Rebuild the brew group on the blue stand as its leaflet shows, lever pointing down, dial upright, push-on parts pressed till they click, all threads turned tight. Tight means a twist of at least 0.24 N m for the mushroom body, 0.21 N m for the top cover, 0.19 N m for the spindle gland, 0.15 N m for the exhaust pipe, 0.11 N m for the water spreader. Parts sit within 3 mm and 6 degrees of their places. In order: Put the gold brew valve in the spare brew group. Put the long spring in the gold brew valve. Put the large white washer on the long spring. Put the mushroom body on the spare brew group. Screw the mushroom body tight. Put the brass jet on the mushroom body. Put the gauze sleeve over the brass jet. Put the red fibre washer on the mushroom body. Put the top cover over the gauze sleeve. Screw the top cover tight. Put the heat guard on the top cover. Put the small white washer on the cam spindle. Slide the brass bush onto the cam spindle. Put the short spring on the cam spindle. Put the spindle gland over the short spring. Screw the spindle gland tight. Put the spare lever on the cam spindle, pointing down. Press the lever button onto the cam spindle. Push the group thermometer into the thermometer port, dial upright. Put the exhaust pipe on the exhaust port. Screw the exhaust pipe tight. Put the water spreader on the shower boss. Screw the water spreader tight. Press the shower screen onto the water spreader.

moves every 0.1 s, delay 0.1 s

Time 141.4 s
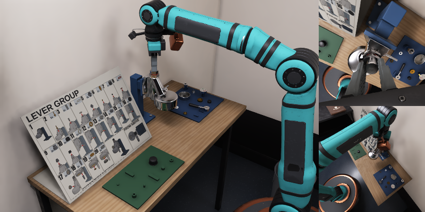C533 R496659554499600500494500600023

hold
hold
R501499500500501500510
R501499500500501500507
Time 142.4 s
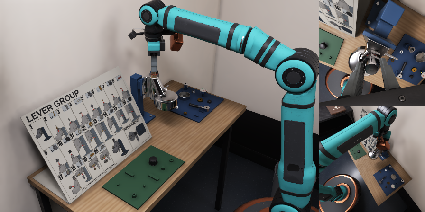C533 R496659554500600500496500600030

R501478497502497501500
R498477492506490501500
R495483483511479501500
R492492473517466501500
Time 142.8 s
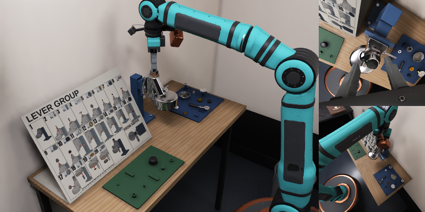C533 R495653553499600504490496599045

R492505463518456498500
R494521455517451495500
R497536452511451491500
R500548452505453488500
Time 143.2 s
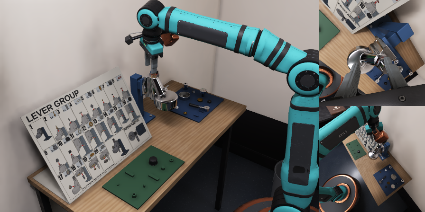C533 R492656540496597522443479579045

R503554453500455487500
R504558454497455488500
R504558455494454490500
R503558455493452492500
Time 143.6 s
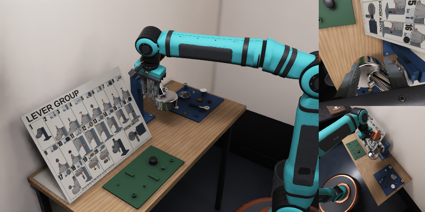C533 R492672526498597522410488543045

R503558455492450494500
R503559455492449495500
R504559455492450495500
R504558456492451495500
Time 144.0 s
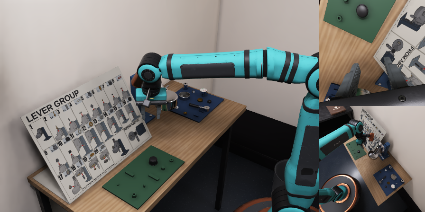C533 R493696509497599512402500478045

R505554460493454496500
R505548465494460497500
R504537472495468498500
R503526480496477498500
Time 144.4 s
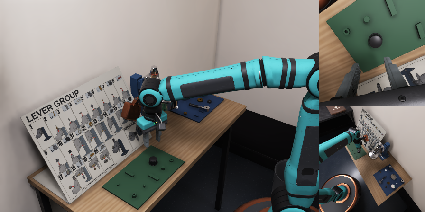C533 R494714495499600503427501432045

R502516488497485499500
hold
hold
hold
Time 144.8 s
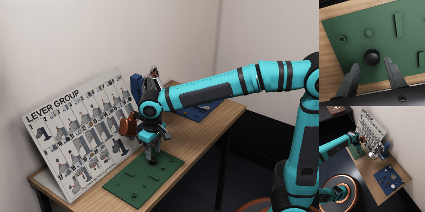C533 R495720491500600500440500420045

hold
hold
R501505499
R501511499
R501515499
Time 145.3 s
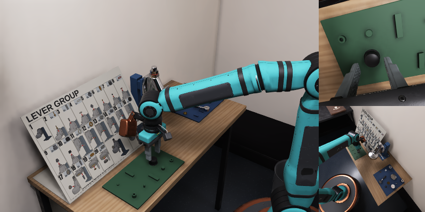C533 R495722491500600500440500420045

R501515500
R501512500
R501509500
R501505500
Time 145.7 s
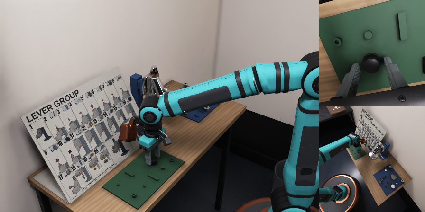C533 R494727491500600500440500420045

hold
hold
R501499499500500500460
R501499499500500500460
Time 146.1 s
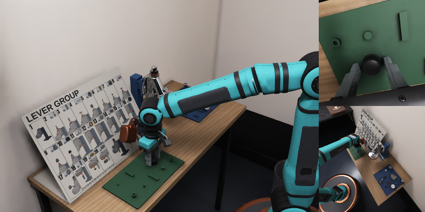C533 R494728491500600500440500420044

R501499499500500500466
hold
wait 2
R501488501
R501476503
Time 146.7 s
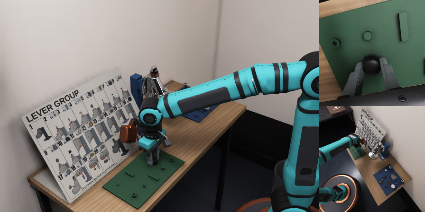C533 R494727491500600500440500420030

R501460509
R502448517
R502440527499500500500
R502437535
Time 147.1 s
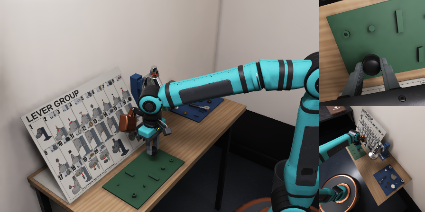C533 R495714495500600500440500420030

R502438540499501500500
R502438543499501500500
R502438544
R502438544
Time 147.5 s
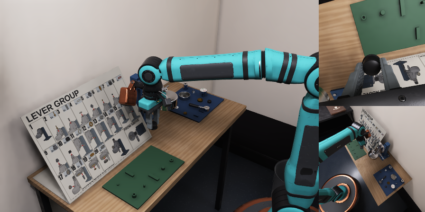C533 R495690510499600498439498421030

R501438542499500501500
R501437541
R502436541499500502500
R502438543499500503500
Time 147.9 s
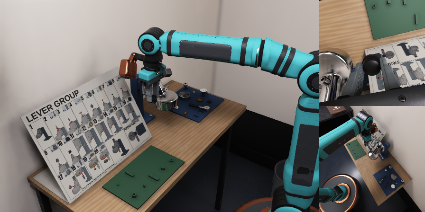C533 R495672523498600496439496421030

R503442547500499502500
R503448552501499501500
R503460555503499498500
R503473555504499497500
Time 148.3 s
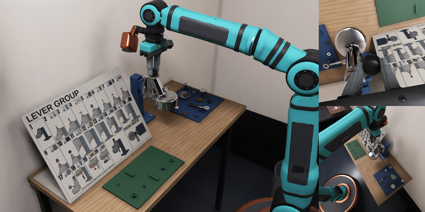C533 R495653539496600496440495420030

R503492543
R503506528502500497500
R503514513502500498500
R502514505
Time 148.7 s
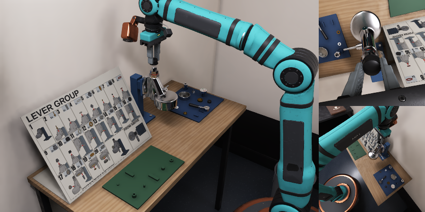C533 R496651553500600499440499420030

R502511501
R502508500
hold
R501502500
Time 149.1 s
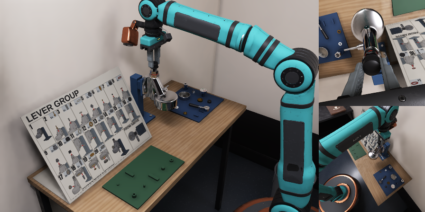C533 R496655554500600500440500420030

R501500500
hold
hold
R502501499
R502504499
